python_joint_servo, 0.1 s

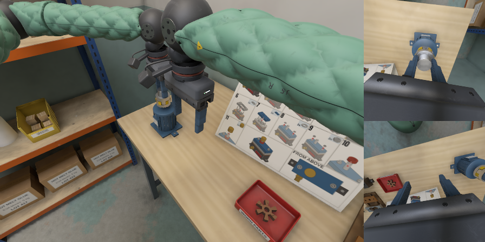R joints 95 10 -84 112 -83 94 -85, 549 198 231, 0 0 -100, -12 99 0, 73. L joints 112 78 -108 127 95 -89 47, 580 417 177, 0 -1 -100, 2 100 -1, 33. Torso joints 619. Camera 378 -70 520, 36 63 -68, 86 -51 -2
right.servo_j([1.663, 0.177, -1.470, 1.949, -1.453, 1.644, -1.484])
right.gripper.move(0.073)
left.servo_j([1.948, 1.359, -1.891, 2.221, 1.656, -1.553, 0.824])
left.gripper.move(0.033)
torso.move(0.619)

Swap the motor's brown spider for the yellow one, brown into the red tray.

right.servo_j([1.663, 0.176, -1.470, 1.947, -1.453, 1.645, -1.486])
left.servo_j([1.930, 1.360, -1.896, 2.222, 1.642, -1.537, 0.824])
left.gripper.move(0.000)
